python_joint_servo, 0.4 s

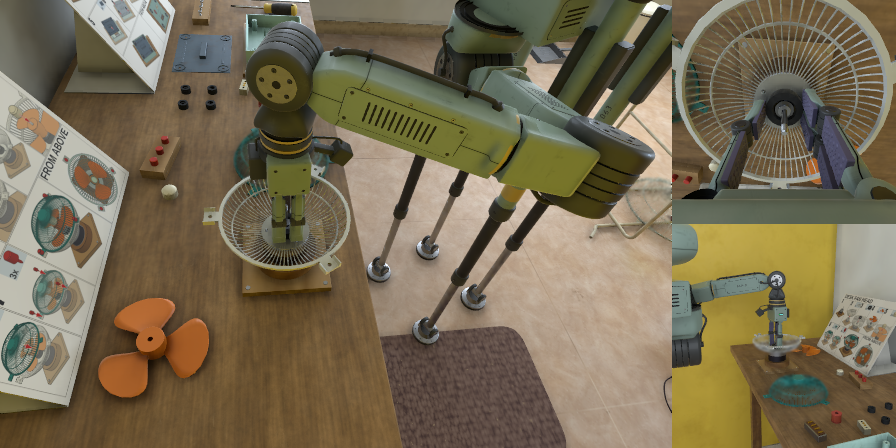R joints -69 103 76 110 -107 -99 -23, 661 90 104, 0 0 -100, 36 93 0, 40. Torso joints 578. Base. Camera 844 437 575, -40 -50 -77, -84 53 10
arm.servo_j([-1.201, 1.791, 1.319, 1.922, -1.868, -1.725, -0.404])
arm.gripper.move(0.040)
torso.move(0.578)
base.move(0.000, 0.000, 0.000)

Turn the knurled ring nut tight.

arm.servo_j([-1.194, 1.779, 1.313, 1.921, -1.858, -1.738, 0.488])
arm.gripper.move(0.034)
